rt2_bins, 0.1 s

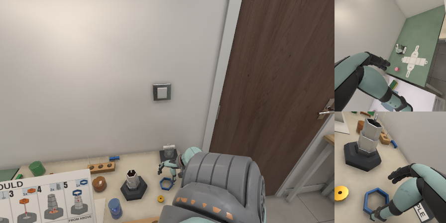R 207 -516 62, 8 25 -97, 95 -30 1, 71, tips 13 -3 105, 20 81 106, 5 81 105. L 306 469 558, 0 0 -100, -100 0 0, 81, tips 13 10 103, 18 -89 104, 3 -90 105. Base. Head -67 33. Camera 31 -81 747, 32 -77 -56, -92 -39 1

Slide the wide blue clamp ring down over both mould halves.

0 129 128 122 128 128 128 30 128 128 128 128 128 128 128 128 128 128 128 128 128 128 128 0 128 128 128 128 128 128 128 128 128 128 128 128 128 128
